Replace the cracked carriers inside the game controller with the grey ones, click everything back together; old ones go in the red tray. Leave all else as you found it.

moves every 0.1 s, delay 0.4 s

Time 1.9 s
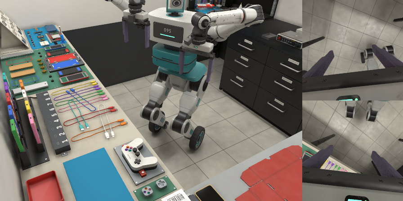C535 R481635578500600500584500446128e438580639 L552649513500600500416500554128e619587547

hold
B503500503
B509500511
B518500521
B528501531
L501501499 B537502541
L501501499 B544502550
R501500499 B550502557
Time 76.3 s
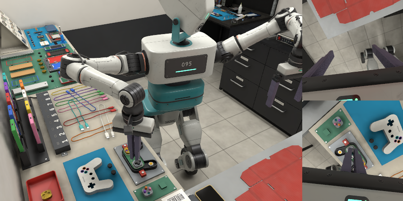C535 R488671404500600501402500518007e433606453 L636649461500600500404500471128e653586534

R509500482500482500500
R508500482499482500500
R508500482499483499500
R507501485500484500500
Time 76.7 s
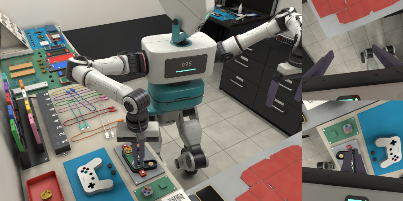C535 R492671396500600500400500491007e440606448 L636649461500600500404500471128e653586534

R506501488500485500500
R505503490499488500500
R504506491499493500500
R503511494
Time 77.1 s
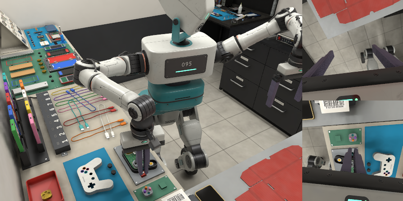C535 R496671388500600500406500465007e447607444 L636649461500600500404500471128e653586534

R501513496
R500509498
R500504500
hold
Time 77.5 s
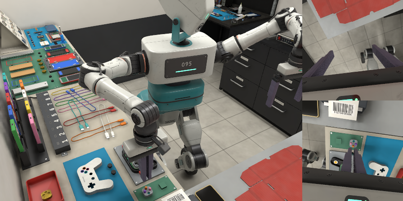C535 R498673384500600500413500451007e451609442 L636649461500600500404500471128e653586534

R500500500
hold
R500500500500499500500
hold
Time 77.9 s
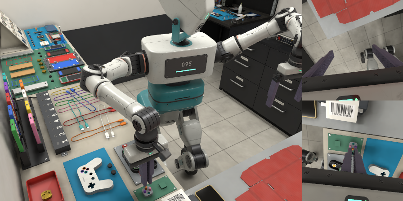C535 R498676384500600500413500451007e451610442 L636649461500600500404500471128e653586534

hold
R504502492
R508506485
R508511486
R504514492e510504496
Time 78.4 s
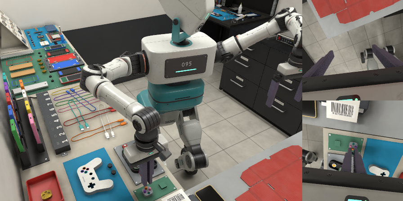C535 R498676384500600500413500450007e451610442 L636649461500600500404500471128e653586534

R501514496
R501512499
R500510500
R500507500
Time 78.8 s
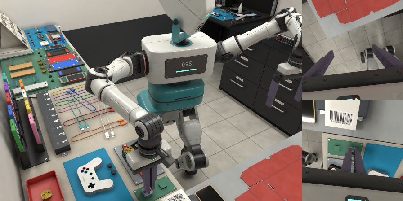C535 R500680378500600500413500450007e457612439 L636649461500600500404500471128e653587534

R500504500
hold
hold
R500501500500500500508
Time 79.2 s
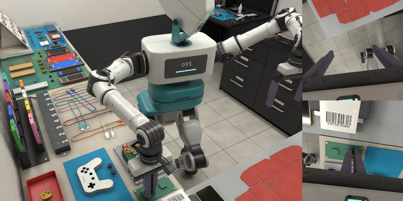C535 R501684378500600500413500450007e457614439 L636649461500600500404500471128e653587534

hold
hold
hold
R500495500
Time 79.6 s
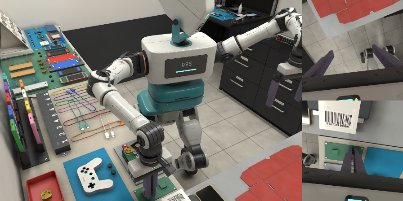C535 R501685378500600500413500450007e457614439 L636649461500600500404500471128e653587534

R500486500
R500477500
R500471500
R498474503
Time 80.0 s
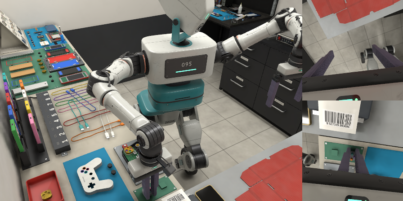C535 R501685378500600500413500450015e457614439 L636649461500600500404500471128e653587534

R496482510
R491491521500500500527
R486497532
R481499541
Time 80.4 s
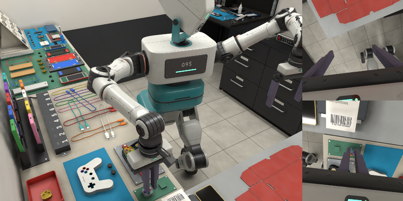C535 R500673379500600500413500450015e457610440 L636649461500600500404500471128e653587534

R479500547e457497523
R479501549e458500526
R479501550e461505526
R479500549e465509526
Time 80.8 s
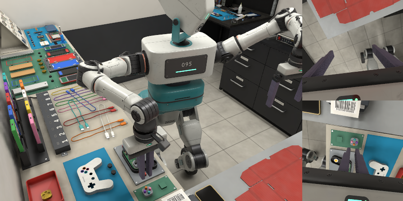C535 R495671392500600499413499450024e443607446 L636649461500600500404500471128e653587534

R480500546e469510526
R483503538
R488508526
R493515515
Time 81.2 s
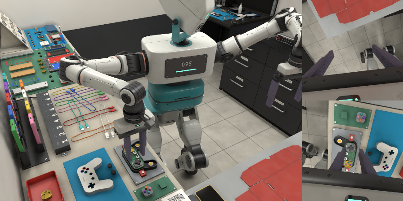C535 R485671413500600498413499450042e425609458 L636649461500600500404500471128e653587534

R497523507
R499523502
R500517500
R500509500
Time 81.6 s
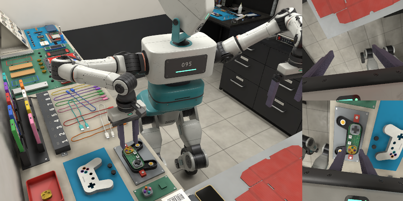C535 R480674426500600499413499450042e416614466 L636649461500600500404500471128e653587534

R500504500
hold
hold
R500499500500500500496
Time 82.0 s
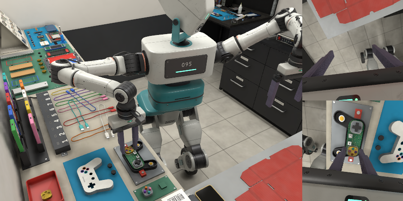C535 R480682426500600500413500450042e416617466 L636649461500600500404500471128e653587534

hold
hold
R500500500500500500496
hold
R500500500500500500496
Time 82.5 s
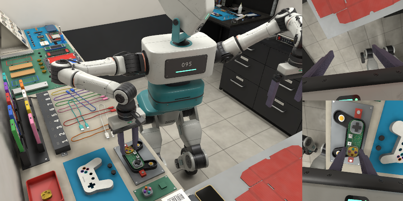C535 R480682426500600500413500450040e416617466 L636649461500600500404500471128e653587534

hold
R500500500500500500496
hold
hold
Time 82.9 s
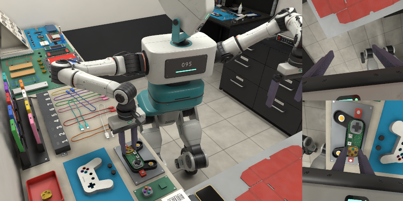C535 R480682426500600500413500450032e416617466 L636649461500600500404500471128e653587534

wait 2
R500491500
R500481500500500500505
R499476500
R497477499
R490483494
R482492490500500501500e496498506
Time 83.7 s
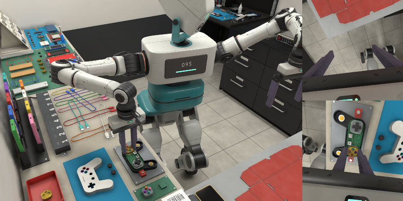C535 R480679426500600500413500450031e416616466 L636649461500600500404500471128e653587534

R470497485499500502500
R461499480498500503500
R456500477498501504500
R454500476498501504500
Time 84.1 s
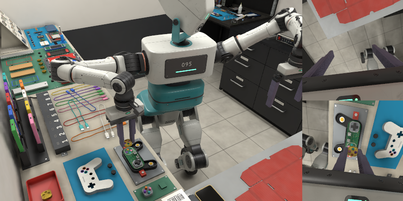C535 R476671424500600500413500450031e415614467 L636649461500600500404500471128e653587534

R453500476498500504500
R453500476498500504500
R453500475497500504500
R453500475497500504500e499498502
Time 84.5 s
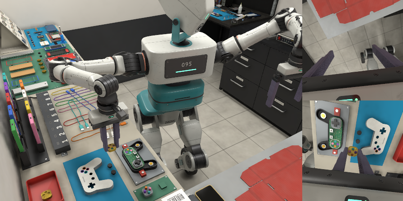C535 R459670415496600498413495451031e411618471 L636649461500600500404500471128e653587534

R454500475497500504500
R454499475497500505500
R455500477498500504500
R459500478498500504500
